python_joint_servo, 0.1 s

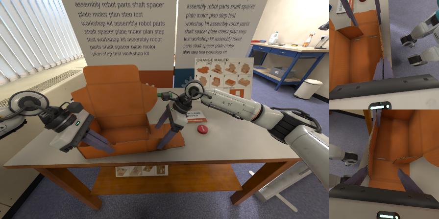R joints 70 43 -65 102 -88 76 -28, 483 -85 834, 7 51 -86, 99 -14 0, 104. L joints 73 47 -66 101 -78 82 -47, 454 114 851, -6 -50 -86, -99 13 -1, 3. Torso joints 242. Base. Head -15 36. Camera 154 -23 1226, 78 -21 -59, -26 -96 0
right.servo_j([1.219, 0.756, -1.137, 1.776, -1.535, 1.327, -0.491])
right.gripper.move(0.104)
left.servo_j([1.273, 0.817, -1.149, 1.755, -1.357, 1.435, -0.812])
left.gripper.move(0.003)
torso.move(0.242)
base.move(0.000, 0.000, 0.000)
head.move(-0.267, 0.633)

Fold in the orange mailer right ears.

right.servo_j([1.188, 0.685, -1.129, 1.667, -1.518, 1.235, -0.561])
left.servo_j([1.266, 0.816, -1.152, 1.749, -1.355, 1.435, -0.824])
left.gripper.move(0.000)
